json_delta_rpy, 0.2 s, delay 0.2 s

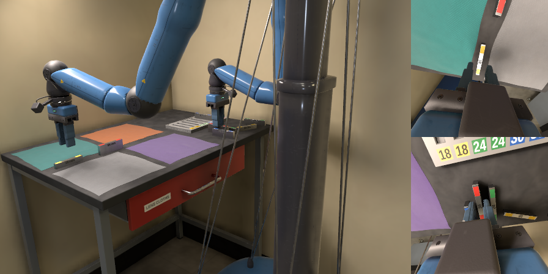R 349 -215 846, 0 0 -100, 1 -100 0, 21. L 538 346 877, 0 0 -100, -100 -5 0, 30. Base. Camera -507 885 1210, 62 -73 -29, -77 -64 -3

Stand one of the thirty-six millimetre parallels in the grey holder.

{"right": {"position": {"x": -0.2, "y": 0.3, "z": -0.9}}}
